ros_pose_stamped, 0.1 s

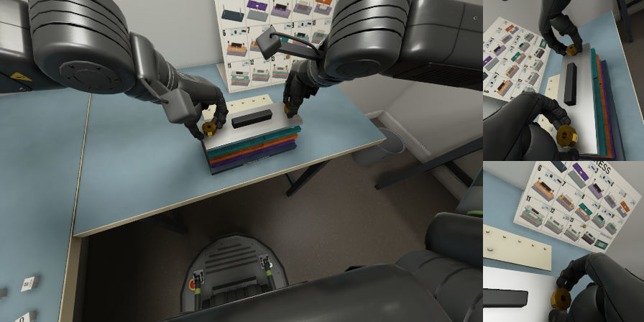R 460 -208 124, 0 0 -100, 96 -29 0, 35, tips 15 22 124, 24 72 125, 6 72 125, -9 40 63, -22 40 58. L 425 -3 120, 0 0 -100, -60 80 0, 35, tips 16 -22 124, 24 -71 126, 6 -71 126, -9 -40 61, -22 -40 57. Base. Camera 179 -15 401, 47 -14 -87, -20 -98 5
right_pose: {position: {x: 0.4601, y: -0.2082, z: 0.1239}, orientation: {x: -0.804, y: -0.595, z: 0.000, w: 0.001}}
right_gripper: {position: 0.0346}
right_thumb: {thumb_x: 0.0148, thumb_y: 0.0221, thumb_z: 0.1243}
right_index: {index_x: 0.0235, index_y: 0.0715, index_z: 0.1254}
right_middle: {middle_x: 0.0063, middle_y: 0.0719, middle_z: 0.1249}
right_ring: {ring_x: -0.0094, ring_y: 0.0397, ring_z: 0.0633}
right_little: {little_x: -0.0218, little_y: 0.0405, little_z: 0.0575}
left_pose: {position: {x: 0.4249, y: -0.0031, z: 0.1197}, orientation: {x: 0.316, y: -0.949, z: -0.002, w: 0.002}}
left_gripper: {position: 0.0345}
left_thumb: {thumb_x: 0.0159, thumb_y: -0.0217, thumb_z: 0.1244}
left_index: {index_x: 0.0239, index_y: -0.0712, index_z: 0.1256}
left_middle: {middle_x: 0.0060, middle_y: -0.0714, middle_z: 0.1256}
left_ring: {ring_x: -0.0094, ring_y: -0.0397, ring_z: 0.0615}
left_little: {little_x: -0.0216, little_y: -0.0398, little_z: 0.0566}
base: {forward: 0.0000, left: 0.0000, turn_left: 0.000}

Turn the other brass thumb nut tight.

right_pose: {position: {x: 0.4591, y: -0.2101, z: 0.1241}, orientation: {x: -0.635, y: -0.773, z: 0.000, w: 0.001}}
right_gripper: {position: 0.0348}
right_thumb: {thumb_x: 0.0150, thumb_y: 0.0222, thumb_z: 0.1243}
right_index: {index_x: 0.0235, index_y: 0.0709, index_z: 0.1254}
right_middle: {middle_x: 0.0058, middle_y: 0.0718, middle_z: 0.1247}
right_ring: {ring_x: -0.0104, ring_y: 0.0397, ring_z: 0.0661}
right_little: {little_x: -0.0213, little_y: 0.0400, little_z: 0.0586}
left_pose: {position: {x: 0.4244, y: -0.0042, z: 0.1203}, orientation: {x: 0.530, y: -0.848, z: -0.002, w: 0.002}}
left_gripper: {position: 0.0347}
left_thumb: {thumb_x: 0.0154, thumb_y: -0.0218, thumb_z: 0.1243}
left_index: {index_x: 0.0238, index_y: -0.0711, index_z: 0.1255}
left_middle: {middle_x: 0.0060, middle_y: -0.0714, middle_z: 0.1258}
left_ring: {ring_x: -0.0104, ring_y: -0.0408, ring_z: 0.0646}
left_little: {little_x: -0.0216, little_y: -0.0398, little_z: 0.0586}
base: {forward: -0.0001, left: -0.0001, turn_left: 0.000}
